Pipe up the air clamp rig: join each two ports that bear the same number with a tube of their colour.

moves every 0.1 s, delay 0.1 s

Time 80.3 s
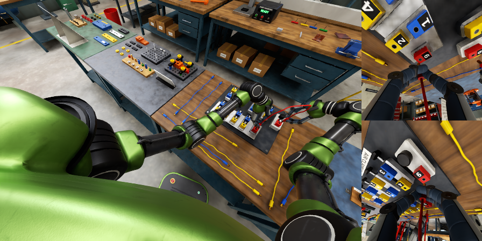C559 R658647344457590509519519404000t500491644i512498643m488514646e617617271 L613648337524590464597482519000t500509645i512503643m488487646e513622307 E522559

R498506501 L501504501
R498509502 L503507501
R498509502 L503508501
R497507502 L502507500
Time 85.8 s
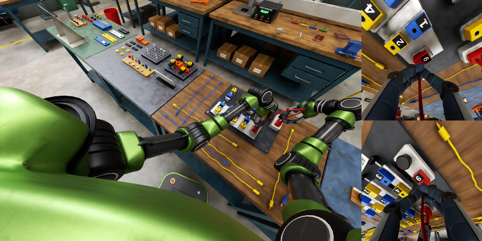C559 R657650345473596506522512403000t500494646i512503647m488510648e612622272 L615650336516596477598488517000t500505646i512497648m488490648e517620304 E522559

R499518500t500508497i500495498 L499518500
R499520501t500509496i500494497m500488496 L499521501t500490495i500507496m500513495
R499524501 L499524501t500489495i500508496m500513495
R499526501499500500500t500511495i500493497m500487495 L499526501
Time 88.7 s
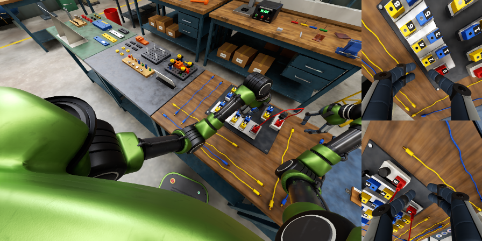C559 R664637322491600499512500401024t500479645i512520647m488520646e611627263 L590636344498600502598501521024t500521646i512480647m488480647e511627301 E522559

R474522418489511480500 L418519494525494524500
R472524419490511481500 L418521493524494524500
R471525419491511482500 L418523493523494524500
R471525420491511482500 L419524493523494523500
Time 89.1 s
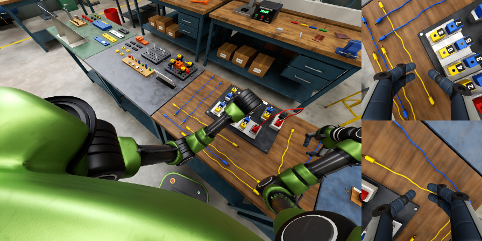C559 R657644295513598488497488401024t500479645i512520647m488520646e594643249 L563642344472592529593519530024t500521646i512480647m488480647e500639291 E522559

R471524420491511482500 L421525493523494523500
R471522424491510482500 L424525494523495522500
R472518428491509483500 L429526495523495522500
R475514439492508485500 L439527495521496520500
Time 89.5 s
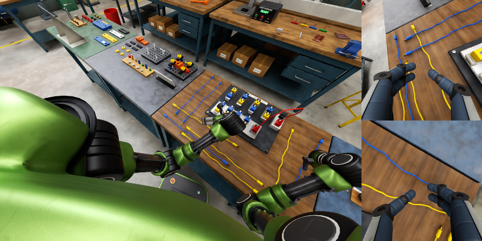C559 R649652269530592476482481403024t500479645i512520647m488520646e571653234 L537649343449572547584532543024t500521646i512480647m488480647e483649279 E522559

R479510451492506487500 L450528496518497517500
R485507467494504491500 L465530497513498512500
R491504479496502494500 L478531498509499507500
L489526499
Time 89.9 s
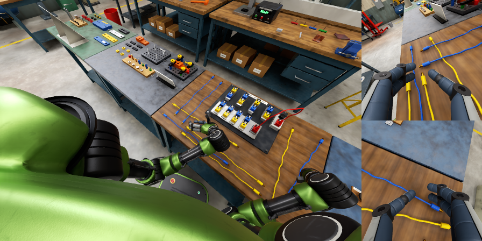C559 R643655252541585467472478407024t500479645i512520647m488520646e551654223 L521657342436551557576537553024t500521646i512480647m488480647e467653272 E522559

L496519499502500502500
L498511499
hold
hold
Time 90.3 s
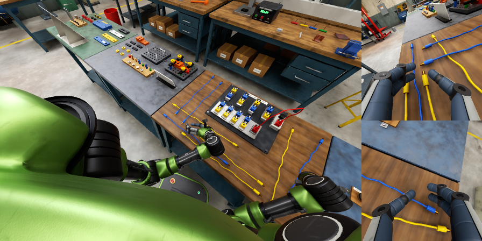C559 R642656249544583465470476408024t500479645i512520647m488520646e547653222 L517665342433544560574538556024t500521646i512480647m488480647e462654270 E522559

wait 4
R499500499
hold
hold
R499500499 L500503499t500496499i500503499m500502499
L500507499t500486495i500511497m500510497
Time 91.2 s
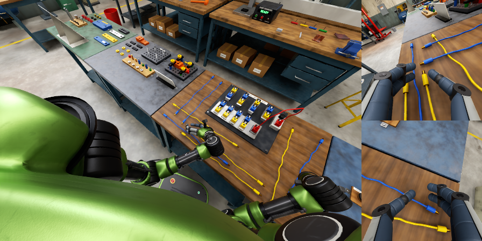C559 R642656249544583465470476408024t500479645i512520647m488520646e547653222 L517666342433544560574538555024t500521646i512480647m488480647e462654270 E522559

L500511499t500496499i500503499m500503499
L500514499t500487495i500511497m500511497
L500514499t500504503i500498502m500499502
L500513499t500495499i500504499m500504499
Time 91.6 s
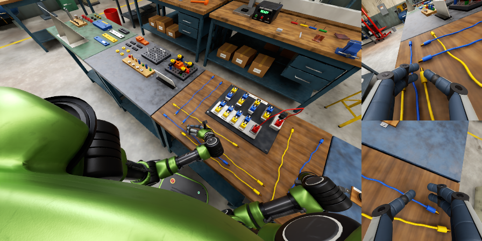C559 R642656249544583465470476408024t500479645i512520647m488520646e547653222 L517669342433544560574538556005t500510642i512488645m488488644e462654270 E522559

L499511499500499499500t500507503i500495502m500496502
L499510499
L499508499t500506502
L499507499500500500500
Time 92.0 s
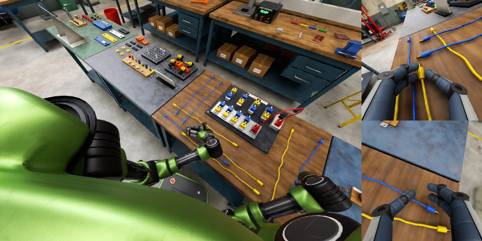C559 R642656249544583465470476408024t500479645i512520647m488520646e547653222 L517673342432544559574538556013t500515645i512485646m488485646e461654270 E522559

hold
hold
Lt500504501
hold
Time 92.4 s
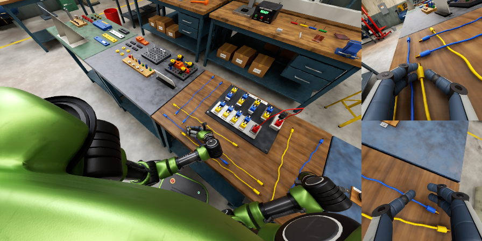C559 R642656249544583465470476408024t500479645i512520647m488520646e547653222 L517674342432544560574537556013t500514645i512484647m488485646e462654270 E522559

hold
Rt500503499i500497499m500498499 Lt500498501i500505500m500504500
Rt500514495i500489496m500490497
Rt500505499i500496499m500497500 L498503499t500497501i500505500m500505500
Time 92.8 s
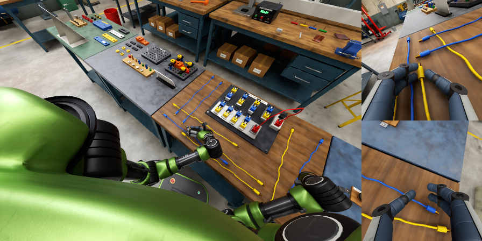C559 R642656249544583465470476408021t500480645i512518646m488519646e547653222 L517674342433544560574537556010t500513645i512486647m488486647e461654270 E522559

Rt500514494i500488496m500489496 Lt500502501i500505500m500500499
R499499500t500500501i500500501m500500501 Li500505500
Rt500494503i500505502m500503502 Li500505500
Lt500500501i500501500m500501500
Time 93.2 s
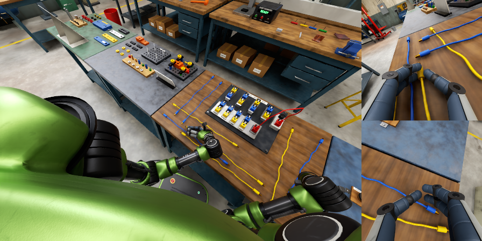C559 R642656249544583465470476408002t500492641i512509644m488511644e547653222 L517674342433544560574537556006t500512645i512491647m488485647e461654270 E522559

Lt500488495i500508496m500511497
Lt500477487i500517490m500520491
Lt500471481i500523486m500527486
Lt500475484i500517490m500528486
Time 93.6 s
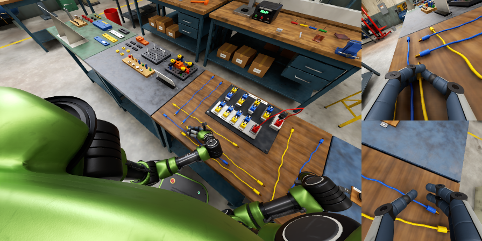C559 R642656249544583465470476408017t500483645i512517646m488516647e547653222 L517674342433544559574538556000t500507643i512499644m488485646e461654270 E522559

Lt500477486
Lm500529485
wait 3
L498499499
L498495499
R496499501499501499500 L499487499498500497500
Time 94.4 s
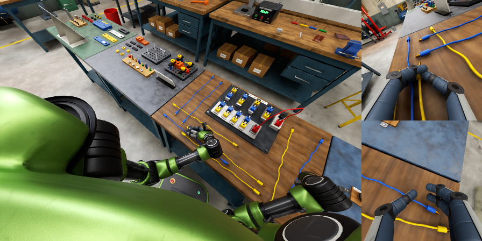C559 R642656249544583465470476408017t500483645i512517646m488516647e547653222 L517674342432544559574538556000t500506642i512502642m488485646e461654270 E522559

R491499504496502498500 L500476498495500494500t500480489i500512493m500528486
R481499510493502496500 L501470497489500488500t500485493i500508496m500524489
R468498516489502493500 L502470496483500481500t500491496i500503498m500520491
R456497522487501490500 L502474496479500476500t500491496
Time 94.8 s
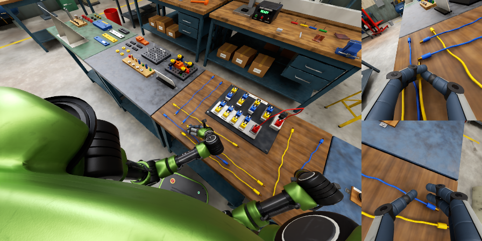C559 R640656250544581461468474409017t500482645i512517646m488516647e546653220 L518668341435551557576537554000t500506642i512502642m488485647e462654270 E522559

R446496525486500487500 L503478496476500473500t500487494i500506497m500521490
R442497526486499485500 L503481496475501472500t500484492i500509495m500524489
R440499525487498484500 L503484496475501471500t500481490i500512494m500526487
R443505523489498483500 L502486496476500472500t500482490i500511494
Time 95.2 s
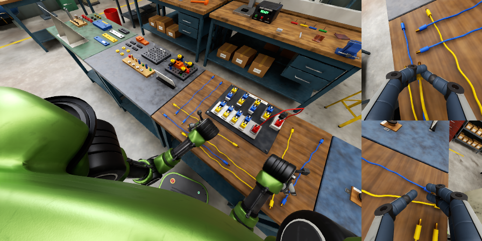C559 R622655259555565448463463415017t500482645i512517646m488516647e545651208 L520661340458583537586524545000t500507643i512502642m488486647e464654272 E522559

R448511520491498482500 L502488497478500474500t500487494i500506497m500522490
R459518515493499484500 L502490497482500479500t500493498i500501500m500517493
R472525510495499489500 L501493498487500485500t500494498i500501499
R484525505497500494500 L500496498493500491500
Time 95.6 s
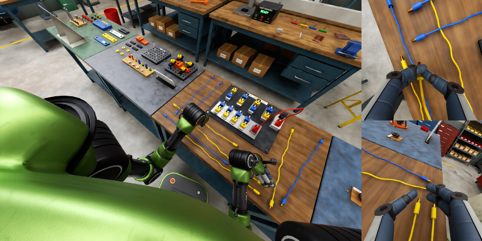C559 R608658265567549444458462417017t500482645i512517646m488516647e555650200 L521658338481597517591511541000t500507643i512502643m488486647e464653275 E522559

R493521501 Lt500491497
R497514499
hold
hold
